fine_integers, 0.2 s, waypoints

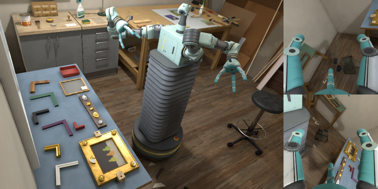R 412 -73 431, -23 85 -48, 96 29 5, 142, tips 0 -82 147, 71 41 147, -71 41 147. L 199 621 440, 61 64 -47, 72 -70 -3, 142, tips 0 82 147, 71 -41 147, -71 -41 147. Base. Camera 1206 1091 1053, -50 -61 -62, -82 56 12
41185,-7302,43061,-12767,-17705,-8159,14210,0,-8182,14668,7069,4080,14674,-7069,4079,14675,19874,62067,44034,-21978,-9024,-13078,14210,0,8201,14657,7110,-4105,14652,-7110,-4105,14652,0,0,0

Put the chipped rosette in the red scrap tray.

40872,-7645,43238,-12743,-17707,-8199,14210,0,-8180,14669,7068,4080,14675,-7068,4079,14675,19560,61719,44347,-21945,-9015,-13106,14210,0,8201,14656,7110,-4105,14652,-7110,-4105,14652,4817,191,852
